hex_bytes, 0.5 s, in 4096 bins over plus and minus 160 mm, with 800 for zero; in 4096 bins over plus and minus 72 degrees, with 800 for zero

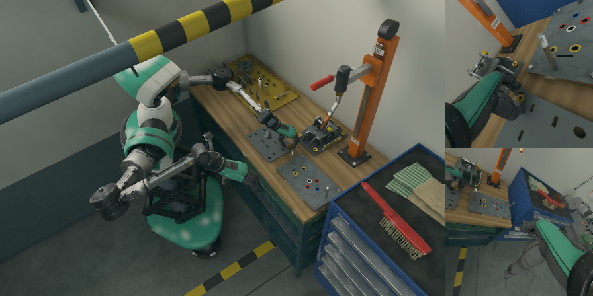R -77 939 631, 0 100 0, 100 0 -1, 96, tips 15 -12 123, 21 106 124, 4 106 125, -13 107 122, -28 104 102. L 155 1193 989, 3 100 0, -99 3 15, 25, tips 15 -28 123, 24 -68 125, 6 -68 125, -10 -40 61, -22 -41 54. Base. Camera 1217, -11 76 64, 99 15 0

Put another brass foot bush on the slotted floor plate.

8008008008008008000008008008008008008008008008008008008008008008006307FE6617F7803798AC98037F78078017F38098007F2801801803823802805837800800800
